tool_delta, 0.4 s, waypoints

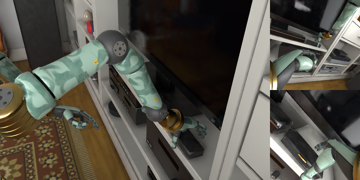R 164 571 589, 14 99 6, 91 -16 39, 81, tips 13 -8 104, 18 87 105, 3 88 105. L -165 537 580, 37 37 -85, -90 -10 -43, 0, tips 28 -65 80, 24 -93 101, 4 -34 54. Camera 603, 0 55 84, 100 0 0

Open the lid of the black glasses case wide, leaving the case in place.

R501500507508500501487t499507500i500492500m500492500 L500500500t500500500i500500500m500500501
